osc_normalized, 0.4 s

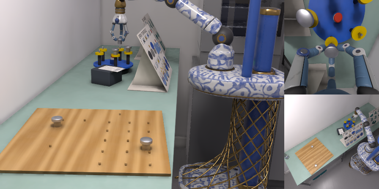R 649 -155 183, 1 1 -100, 86 -51 0, 34, tips 0 -25 147, 22 12 146, -22 13 147. Base. Camera 260 1911 530, 11 -94 -32, -99 -13 2

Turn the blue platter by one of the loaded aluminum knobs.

[-0.009, -0.012, -0.046, 0.000, 0.000, 0.000, 0.74, 0.000, 0.006, 0.000, 0.000, 0.000, 0.000, 0.000, 0.000, 0.000, 0.000, 0.000, 0.000]
